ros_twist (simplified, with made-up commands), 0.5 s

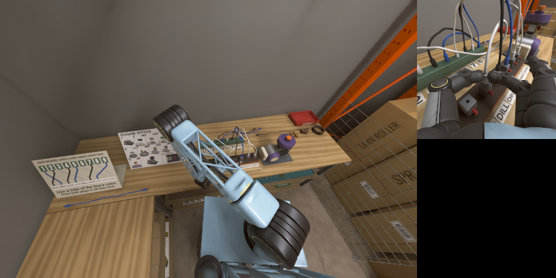R 537 86 102, 76 -62 -20, -63 -78 -1, 6, tips 0 -17 158, 30 94 177, 0 12 161, -30 95 176. Base. Head 3 53. Camera 14 208 1004, 60 3 -80, 5 -100 0

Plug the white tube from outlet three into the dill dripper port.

twist: {linear: {x: -0.001, y: -0.001, z: -0.021}, angular: {x: 0.00, y: 0.00, z: 0.00}}
gripper: {position: 0.000}
thumb: {thumb_x: 0.000, thumb_y: 0.008, thumb_z: -0.006}
index: {index_x: 0.000, index_y: 0.000, index_z: 0.000}
middle: {middle_x: 0.000, middle_y: -0.012, middle_z: -0.012}
ring: {ring_x: 0.000, ring_y: 0.000, ring_z: 0.000}
cmd_vel: {linear: {x: 0.000, y: 0.000}, angular: {z: 0.000}}
head: {pan: 0.00, tilt: 0.00}
